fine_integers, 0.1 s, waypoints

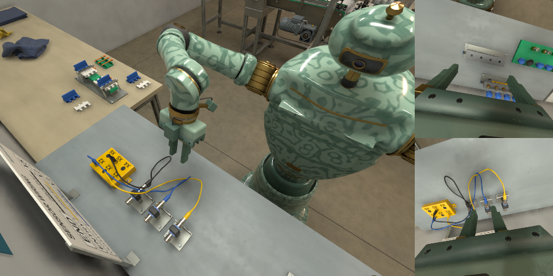R 501 -269 1076, 30 0 -95, 1 100 0, 31. L 539 221 1113, 0 0 -100, 0 100 0, 110. Base. Camera 682 -21 1531, -47 -38 -79, -61 79 -2
50080,-26857,107614,144,28361,-39,3079,53870,22126,111312,10,-31407,-3,11000,0,0,0

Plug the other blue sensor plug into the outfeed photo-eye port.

done
